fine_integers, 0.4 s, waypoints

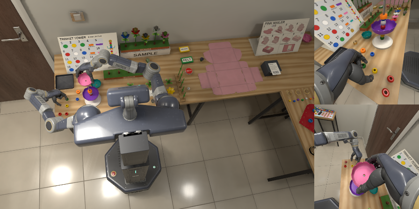R 426 248 318, -32 19 -93, 50 87 0, 89, tips 15 -9 124, 21 95 125, 4 95 125, -12 89 121, -28 90 109. L 412 454 58, -30 -30 -90, -71 70 0, 28, tips 15 -17 125, 15 -77 126, 6 -43 74, -9 -40 66, -21 -40 59. Base. Camera -390 35 1685, 38 -15 -91, -17 -98 8
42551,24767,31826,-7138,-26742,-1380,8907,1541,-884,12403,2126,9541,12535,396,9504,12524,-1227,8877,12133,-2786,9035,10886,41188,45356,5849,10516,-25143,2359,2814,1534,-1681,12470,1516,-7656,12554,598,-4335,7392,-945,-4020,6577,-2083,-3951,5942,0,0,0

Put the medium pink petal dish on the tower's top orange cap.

42527,24716,31048,-7130,-26740,-1380,7393,1441,16,12603,2115,8956,12590,396,9259,12532,-1225,8834,12134,-2781,9027,10899,41183,45363,5844,10515,-25143,2360,2825,1533,-1654,12471,1513,-7628,12549,597,-4386,7375,-947,-4022,6575,-2113,-3950,5896,-1,-1,0
